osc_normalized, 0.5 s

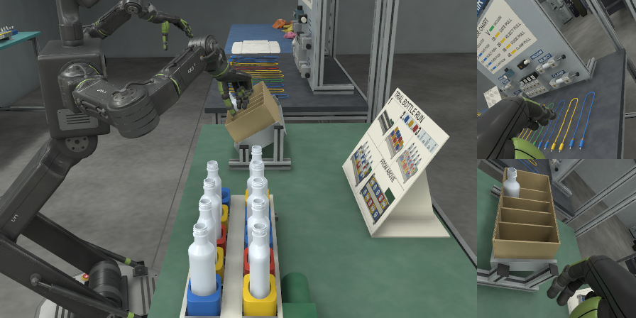R 457 -228 246, 19 -5 -98, 69 71 10, 32, tips 15 23 124, 24 70 125, 6 70 125, -10 40 66, -21 40 59. L 373 414 337, 30 11 -95, -89 -32 -31, 96, tips 15 12 123, 21 -106 124, 4 -106 125, -13 -107 122, -28 -104 102. Base. Camera 158 -1523 654, 21 90 -39, 97 -23 -2

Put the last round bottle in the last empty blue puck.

[0.039, 0.720, -0.016, -0.047, -0.177, -0.001, 0.33, 0.000, 0.000, 0.000, 0.000, 0.000, 0.000, 0.000, 0.000, 0.000, 0.000, 0.000, 0.000, 0.000, 0.000, 0.000, 0.002, 0.001, -0.001, 0.000, 0.000, 0.000, -1.00, 0.000, 0.000, 0.000, 0.000, 0.000, 0.000, 0.000, 0.000, 0.000, 0.000, 0.000, 0.000, 0.000, 0.000, 0.000, 0.000, 0.000, 0.000]
